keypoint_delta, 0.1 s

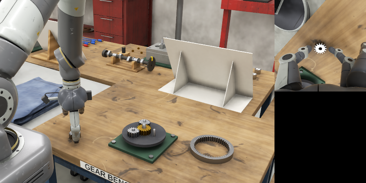R -216 623 1013, 0 100 0, -22 0 98, 56, tips 0 -41 176, 30 125 157, 0 39 178, -30 125 157. Base. Camera 1500, 0 42 91, 100 -1 0

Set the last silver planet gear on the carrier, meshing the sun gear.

R500503499501501496499500504t500500500i500500500m500500500r500500500 B500500500
